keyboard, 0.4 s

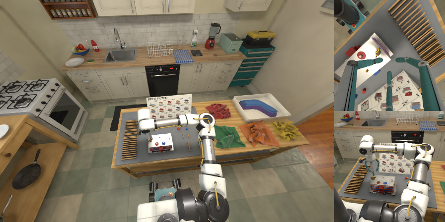R -149 845 405, -4 100 7, -44 -8 90, 46, tips 0 -29 199, 25 14 200, -25 15 200. Base. Camera 1004, 0 80 61, 100 0 0

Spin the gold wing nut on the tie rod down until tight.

> d11 f3 s8 q6
